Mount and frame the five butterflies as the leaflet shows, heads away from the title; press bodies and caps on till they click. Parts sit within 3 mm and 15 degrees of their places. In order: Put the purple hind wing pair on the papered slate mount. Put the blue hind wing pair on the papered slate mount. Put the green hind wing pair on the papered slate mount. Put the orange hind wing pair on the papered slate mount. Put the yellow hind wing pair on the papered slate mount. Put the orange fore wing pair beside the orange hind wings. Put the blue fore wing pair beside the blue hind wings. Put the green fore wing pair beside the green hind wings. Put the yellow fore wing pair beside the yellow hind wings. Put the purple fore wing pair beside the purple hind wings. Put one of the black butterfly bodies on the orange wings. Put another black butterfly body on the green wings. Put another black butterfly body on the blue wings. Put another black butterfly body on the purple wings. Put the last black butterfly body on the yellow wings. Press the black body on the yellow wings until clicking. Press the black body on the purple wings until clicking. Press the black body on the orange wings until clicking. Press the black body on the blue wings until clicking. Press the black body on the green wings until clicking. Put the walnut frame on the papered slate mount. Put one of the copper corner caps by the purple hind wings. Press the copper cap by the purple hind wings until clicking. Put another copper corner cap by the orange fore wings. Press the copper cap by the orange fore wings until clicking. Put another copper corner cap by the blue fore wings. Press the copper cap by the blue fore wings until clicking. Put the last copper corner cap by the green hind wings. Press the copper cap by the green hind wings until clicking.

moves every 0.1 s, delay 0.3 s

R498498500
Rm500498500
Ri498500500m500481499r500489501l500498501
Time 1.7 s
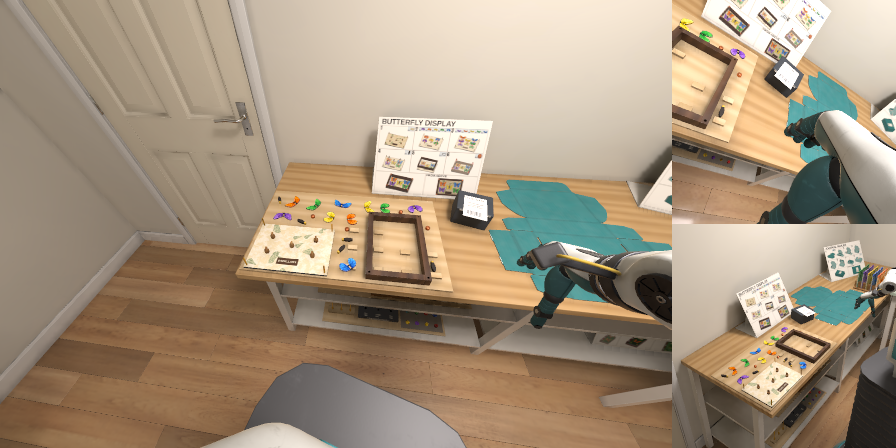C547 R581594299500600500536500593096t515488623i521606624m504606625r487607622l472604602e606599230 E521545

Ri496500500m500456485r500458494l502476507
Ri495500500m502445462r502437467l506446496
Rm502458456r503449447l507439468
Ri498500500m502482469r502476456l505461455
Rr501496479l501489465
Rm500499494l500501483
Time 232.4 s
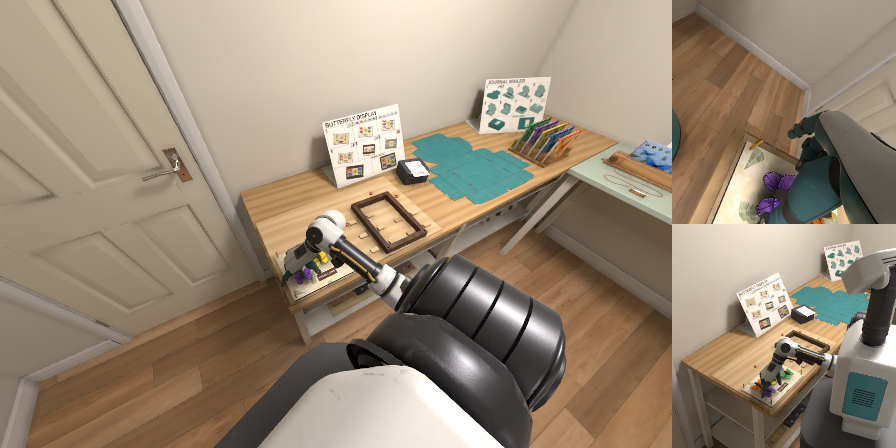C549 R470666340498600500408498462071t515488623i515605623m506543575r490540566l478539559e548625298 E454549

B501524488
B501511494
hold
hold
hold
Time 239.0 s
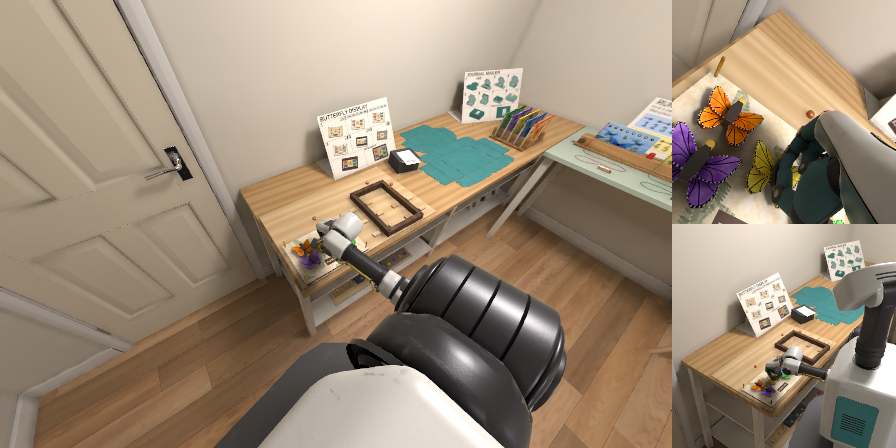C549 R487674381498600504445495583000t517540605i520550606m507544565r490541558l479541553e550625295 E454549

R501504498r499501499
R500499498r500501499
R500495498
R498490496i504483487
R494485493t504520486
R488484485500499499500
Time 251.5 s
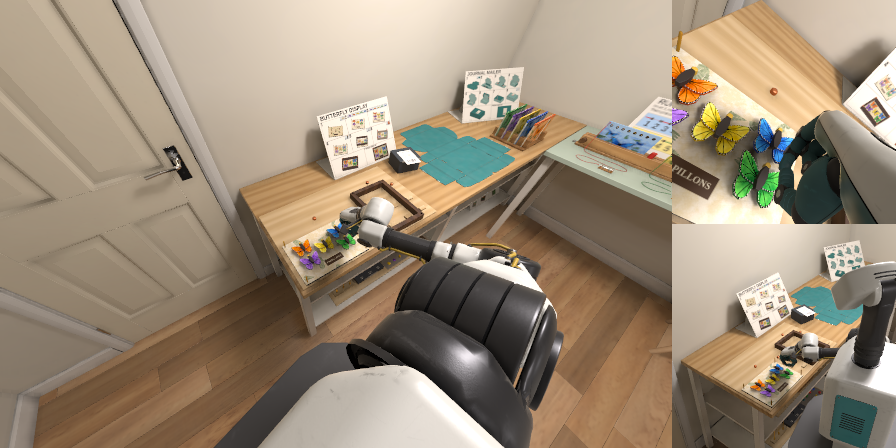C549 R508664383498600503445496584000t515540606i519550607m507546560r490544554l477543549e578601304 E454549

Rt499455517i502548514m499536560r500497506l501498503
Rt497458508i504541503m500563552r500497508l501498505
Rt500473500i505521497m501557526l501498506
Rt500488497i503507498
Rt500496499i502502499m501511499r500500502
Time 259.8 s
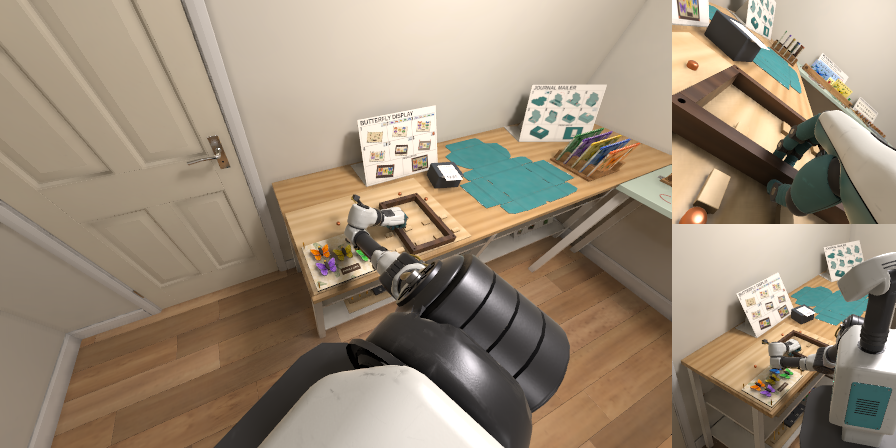C549 R557675402538591514586459531018t515530624i524564625m506564626r490540566l478539559e536618312 E454549

Rt504531486i498483494m499483492r500500497l501501498
Rm499482492l501501498
Rr500500497l500501498
Rt504530486m499483492l500500498
Rt504528487i498485494m500484492r500501497l500500498
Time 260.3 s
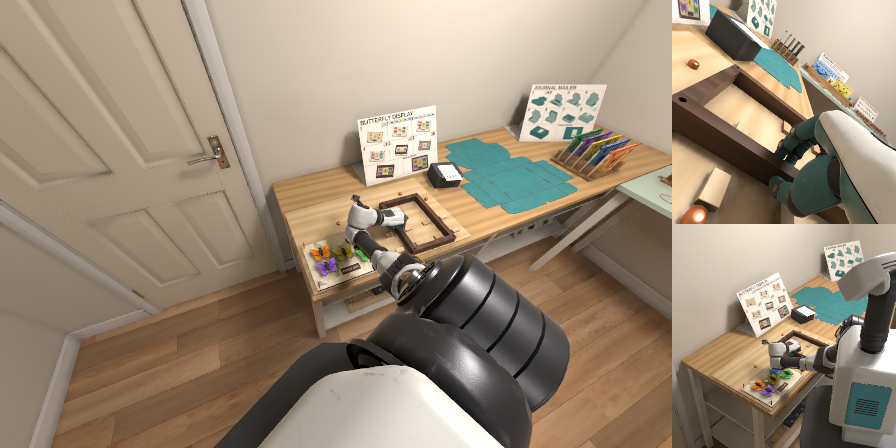C549 R557676402538592514586460531014t515534623i523563625m506563625r490540561l479540555e537618312 E454549

Rt504527488i498486495m500485493l500501498
Rt503526489m500486493r500501498
R500497498t503525489r500501498l500501499
Rt503525490m500486494l500501499
hold
Rt503524490i499487495r499502499
Rm500487494
Rt503523491
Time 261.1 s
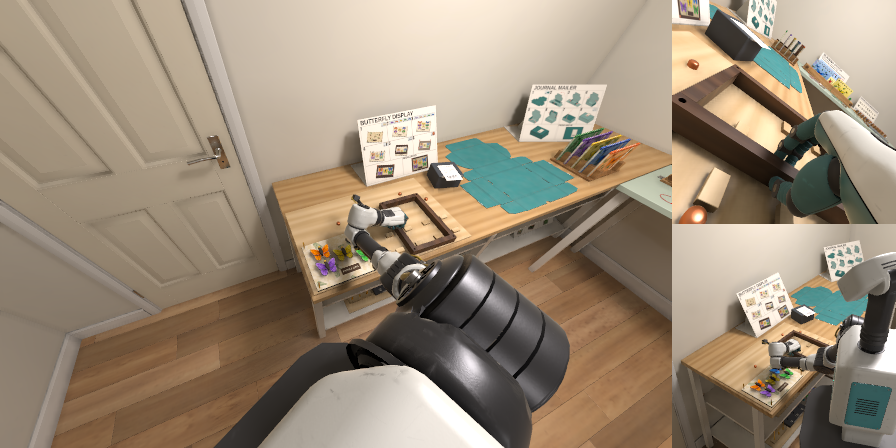C549 R557675402538592514586460531014t515534623i523563625m506563625r490542556l478542551e537619312 E454549

R500495499i498488496
R499493499
R499490499
R500488499
R500484499
R500480499
R500472499
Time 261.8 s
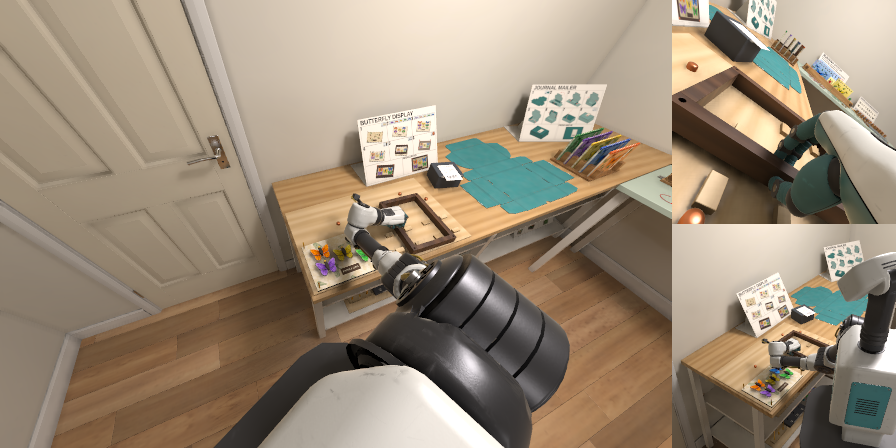C549 R557674402538592514586460531014t515534623i523563625m507563625r489543556l478542551e538618311 E454549

R499468498
R498476498500499498500
R497489497500498498500
R494496495500495498500
R491496493501493498500t502523491i499486495m499486493
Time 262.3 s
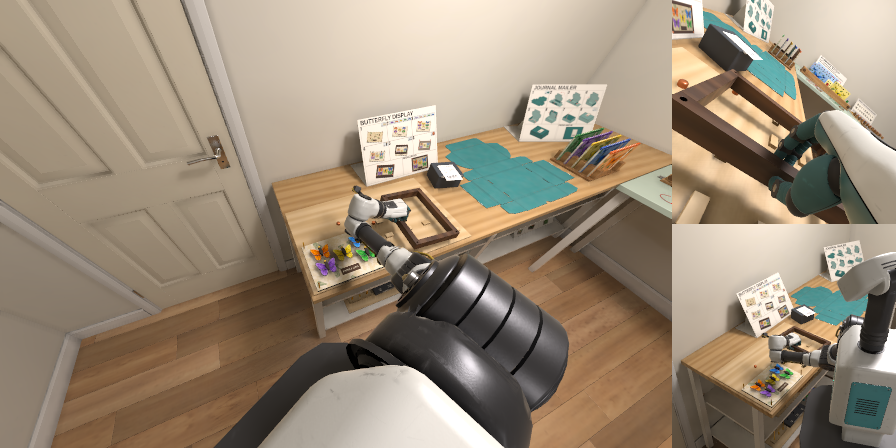C549 R557663402537592514586460531014t515534623i523564625m507563625r489543556l478542551e544617311 E454549

R488495491502491497500
R486496489502489498500
R483498486501486498500
R481499483501484499500
R480499481501483499500
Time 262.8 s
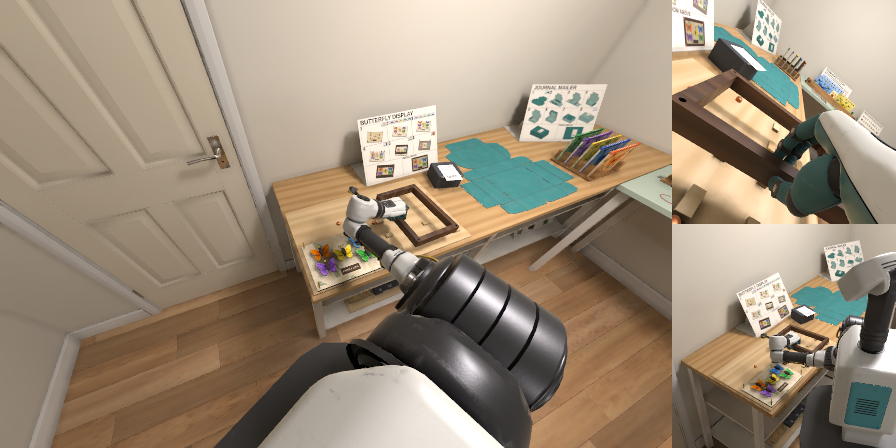C549 R554661400538591518582458539014t515534623i524563625m507563625r489543556l478542551e548618307 E454549

R480499479502482500500
R480499478502482500500
R481499477501481500500
R482499477501481500500t502522492i498487495
R483499477501482500500
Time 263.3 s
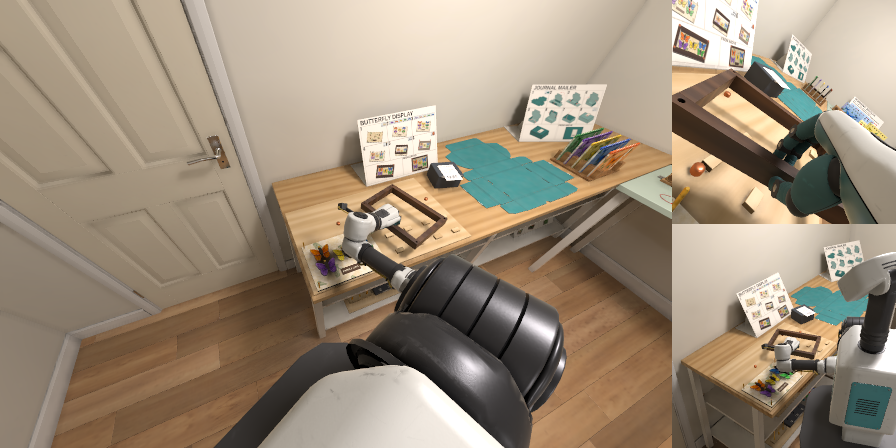C549 R544661392532590530567456560014t515534623i524563625m507563625r489543556l478542551e557621296 E454549

R484498477501482500500
R485498477501481500500
R485497476501481500500
R486498476501481500500
R486498476501481500500
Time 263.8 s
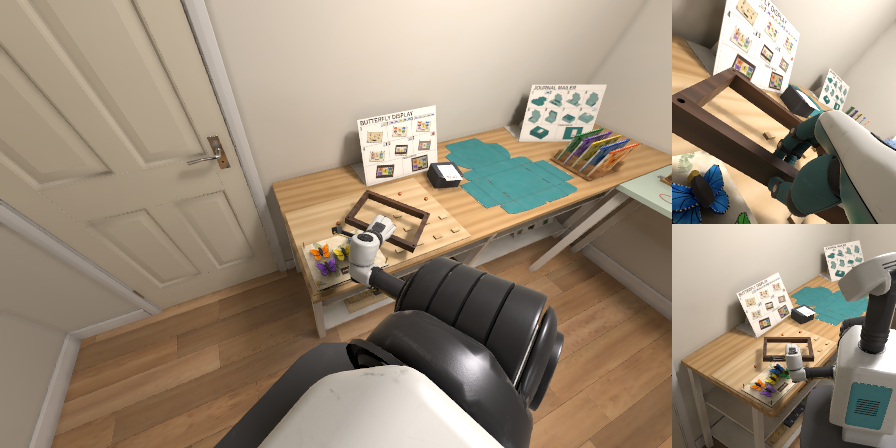C549 R535661381520590539545456578014t515534623i524563625m507563625r489543556l478542551e568619283 E454549

R485498476501481500500
R484498476500481500500
R485498476500482500500
R485498476501482500500
R484498477501482499500
